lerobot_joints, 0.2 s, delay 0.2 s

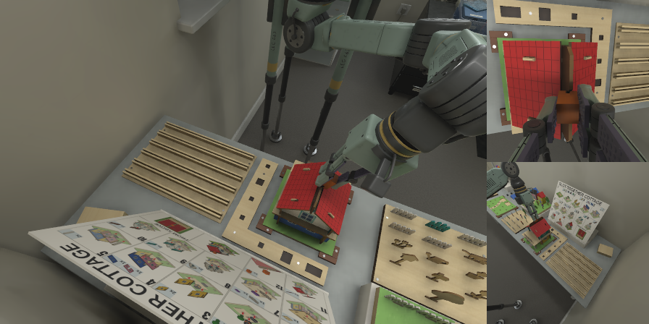R joints -69 107 75 74 59 104 -15, 723 206 219, 0 -31 -95, 0 -95 31, 19. Torso joints 607. Base. Camera 1004 153 621, -50 -24 -83, -43 90 -1
{"j1.pos": -68.6, "j2.pos": 106.7, "j3.pos": 75.2, "j4.pos": 74.3, "j5.pos": 58.9, "j6.pos": 104.2, "j7.pos": -15.3, "grip.pos": 16, "t1.pos": 607.4, "forward.pos": 0.0, "left.pos": 0.0, "turn_left.pos": 0.0}

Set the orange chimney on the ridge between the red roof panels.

{"j1.pos": -68.7, "j2.pos": 106.7, "j3.pos": 75.3, "j4.pos": 74.9, "j5.pos": 59.0, "j6.pos": 104.0, "j7.pos": -15.6, "grip.pos": 0, "t1.pos": 607.5, "forward.pos": -0.1, "left.pos": 0.0, "turn_left.pos": 0.0}
